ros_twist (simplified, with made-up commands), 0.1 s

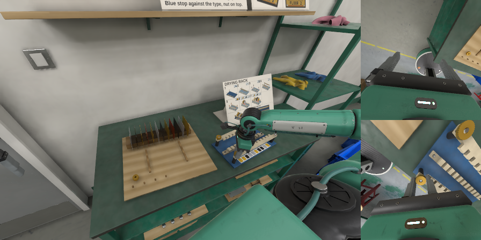R 343 -501 87, 0 0 -100, 71 -70 0, 27. L 553 287 264, 0 0 -100, 0 -100 0, 110. Base. Head -32 38. Camera 127 -47 623, 67 -41 -62, -53 -85 0

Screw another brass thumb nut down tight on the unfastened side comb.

right_twist: {linear: {x: 0.004, y: -0.002, z: -0.003}, angular: {x: 0.06, y: 0.06, z: -2.12}}
right_gripper: {position: 0.015}
left_twist: {linear: {x: 0.000, y: 0.000, z: 0.000}, angular: {x: 0.00, y: 0.00, z: 0.00}}
left_gripper: {position: 0.110}
cmd_vel: {linear: {x: 0.000, y: 0.000}, angular: {z: 0.00}}
head: {pan: 0.00, tilt: 0.00}
